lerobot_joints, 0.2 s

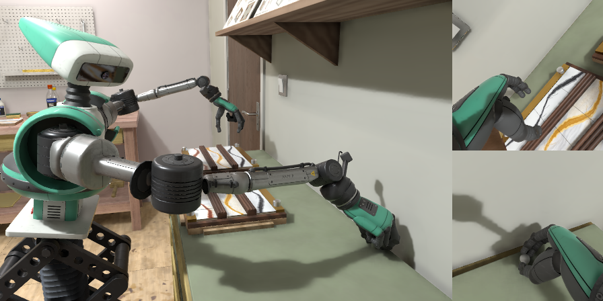R joints 92 43 -86 58 58 -52 78, 751 -361 36, 27 26 -93, 70 -71 0, 15, tips 15 32 124, 23 62 125, 6 62 125, -10 40 64, -21 39 58. L joints 112 75 -89 90 95 -66 -4, 571 396 170, 0 0 -100, -95 32 0, 65, tips 15 -7 124, 24 -87 125, 6 -87 125, -10 -40 66, -21 -40 59. Torso joints 204. Base. Camera 247 -1042 463, 20 95 -25, 98 -21 -2
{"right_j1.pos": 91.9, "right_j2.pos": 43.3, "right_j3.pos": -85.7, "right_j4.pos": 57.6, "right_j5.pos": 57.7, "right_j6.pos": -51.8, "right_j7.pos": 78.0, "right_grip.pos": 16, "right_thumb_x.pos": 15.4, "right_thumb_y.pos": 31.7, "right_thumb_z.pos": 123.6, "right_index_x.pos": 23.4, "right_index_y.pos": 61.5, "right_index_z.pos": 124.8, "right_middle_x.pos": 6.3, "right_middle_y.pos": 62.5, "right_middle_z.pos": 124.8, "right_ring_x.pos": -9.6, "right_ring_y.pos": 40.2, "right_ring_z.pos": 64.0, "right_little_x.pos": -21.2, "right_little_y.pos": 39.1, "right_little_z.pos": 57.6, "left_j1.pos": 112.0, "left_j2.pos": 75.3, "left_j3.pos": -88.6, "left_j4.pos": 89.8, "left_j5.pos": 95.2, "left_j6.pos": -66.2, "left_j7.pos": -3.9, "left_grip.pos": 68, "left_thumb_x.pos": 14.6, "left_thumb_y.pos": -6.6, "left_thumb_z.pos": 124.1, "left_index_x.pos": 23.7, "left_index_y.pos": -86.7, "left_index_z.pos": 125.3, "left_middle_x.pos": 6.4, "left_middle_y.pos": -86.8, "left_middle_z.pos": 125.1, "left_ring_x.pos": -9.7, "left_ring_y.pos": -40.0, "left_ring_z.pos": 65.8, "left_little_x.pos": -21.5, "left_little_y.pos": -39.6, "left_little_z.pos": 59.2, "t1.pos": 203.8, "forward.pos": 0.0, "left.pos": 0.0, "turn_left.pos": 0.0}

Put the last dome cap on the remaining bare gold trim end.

{"right_j1.pos": 91.5, "right_j2.pos": 48.2, "right_j3.pos": -85.7, "right_j4.pos": 66.1, "right_j5.pos": 55.6, "right_j6.pos": -53.5, "right_j7.pos": 81.8, "right_grip.pos": 0, "right_thumb_x.pos": 15.4, "right_thumb_y.pos": 39.4, "right_thumb_z.pos": 121.8, "right_index_x.pos": 22.6, "right_index_y.pos": 58.2, "right_index_z.pos": 124.0, "right_middle_x.pos": 6.3, "right_middle_y.pos": 58.0, "right_middle_z.pos": 123.6, "right_ring_x.pos": -9.6, "right_ring_y.pos": 40.2, "right_ring_z.pos": 61.1, "right_little_x.pos": -20.4, "right_little_y.pos": 39.6, "right_little_z.pos": 55.9, "left_j1.pos": 112.1, "left_j2.pos": 75.3, "left_j3.pos": -88.6, "left_j4.pos": 89.9, "left_j5.pos": 95.2, "left_j6.pos": -66.2, "left_j7.pos": -3.9, "left_grip.pos": 68, "left_thumb_x.pos": 14.7, "left_thumb_y.pos": -7.2, "left_thumb_z.pos": 124.0, "left_index_x.pos": 23.7, "left_index_y.pos": -86.2, "left_index_z.pos": 125.3, "left_middle_x.pos": 6.3, "left_middle_y.pos": -86.4, "left_middle_z.pos": 125.1, "left_ring_x.pos": -9.8, "left_ring_y.pos": -40.2, "left_ring_z.pos": 65.8, "left_little_x.pos": -21.3, "left_little_y.pos": -39.6, "left_little_z.pos": 58.5, "t1.pos": 203.8, "forward.pos": 0.0, "left.pos": 0.0, "turn_left.pos": 0.0}
